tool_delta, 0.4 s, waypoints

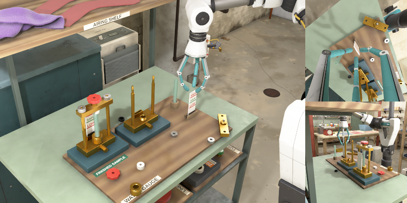R 169 742 1195, 0 100 0, -26 0 -97, 28, tips 0 -20 200, 17 10 199, -18 10 199. Base. Camera 889, 1 56 83, 100 -2 0

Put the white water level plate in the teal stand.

R500500587500500500501t500500499i500500500m500500500
